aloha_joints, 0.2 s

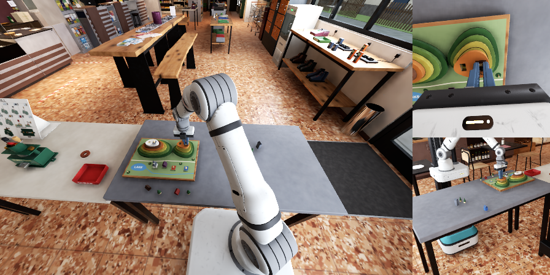R joints -35 41 95 0 43 33, 535 329 96, 1 0 -100, 3 -100 0, 7. Torso joints 556. Base. Camera 2 157 746, 67 6 -74, 9 -100 0
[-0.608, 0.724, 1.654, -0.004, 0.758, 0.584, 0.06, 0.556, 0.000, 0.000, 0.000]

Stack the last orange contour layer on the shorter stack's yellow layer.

[-0.607, 0.736, 1.652, -0.004, 0.748, 0.583, 0.00, 0.556, 0.000, 0.000, 0.000]
